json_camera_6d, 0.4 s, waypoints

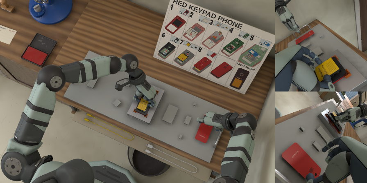R 277 134 1338, 1 31 95, -91 -40 14, 39, tips 13 4 96, 13 74 97, 5 37 62, -8 34 56. L 25 51 1374, -15 62 77, -91 -39 13, 19, tips 14 -17 91, 14 -59 92, 6 -38 53, -9 -36 47. Base. Camera 2201, -1 -31 -95
{"right": {"position": [0.277, 0.134, 1.338], "rotation": [-0.420, 0.863, -0.281, -0.907, -0.397, 0.137], "gripper": 0.039, "thumb": [0.013, 0.004, 0.096], "index": [0.013, 0.074, 0.097], "middle": [0.005, 0.037, 0.062], "ring": [-0.008, 0.034, 0.056]}, "left": {"position": [0.025, 0.051, 1.374], "rotation": [-0.386, 0.679, -0.625, -0.910, -0.393, 0.135], "gripper": 0.019, "thumb": [0.014, -0.017, 0.091], "index": [0.014, -0.059, 0.092], "middle": [0.006, -0.038, 0.053], "ring": [-0.009, -0.036, 0.047]}, "base": [0.000, 0.000, 0.000]}

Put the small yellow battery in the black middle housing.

{"right": {"position": [0.276, 0.134, 1.338], "rotation": [-0.421, 0.861, -0.287, -0.907, -0.396, 0.143], "gripper": 0.039, "thumb": [0.013, 0.004, 0.096], "index": [0.013, 0.074, 0.097], "middle": [0.005, 0.037, 0.061], "ring": [-0.008, 0.034, 0.056]}, "left": {"position": [0.027, 0.053, 1.379], "rotation": [-0.387, 0.680, -0.623, -0.910, -0.391, 0.138], "gripper": 0.003, "thumb": [0.013, -0.022, 0.089], "index": [0.015, -0.052, 0.089], "middle": [0.006, -0.038, 0.053], "ring": [-0.009, -0.035, 0.047]}, "base": [0.000, 0.000, 0.000]}
